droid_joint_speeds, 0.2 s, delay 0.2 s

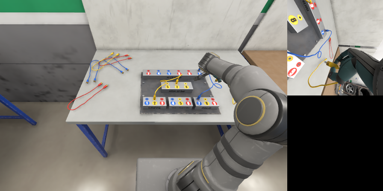R joints 55 18 48 103 104 -47 -142, 508 -230 197, -17 -62 -77, 96 -29 3, 4, tips 14 27 90, 16 48 91, 6 38 53. Torso joints 523. Base. Head 0 50. Camera 16 159 651, 64 0 -77, 0 -100 0

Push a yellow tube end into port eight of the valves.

[-0.19, 0.44, -0.19, 0.29, -1.12, -0.30, 0.81, 1.00, 0.000, 0.000, 0.000, 0.000, 0.000, 0.000, 0.000, 0.000, 0.000, 0.000, 0.000, 0.000, 0.00, 0.00, 0.00]
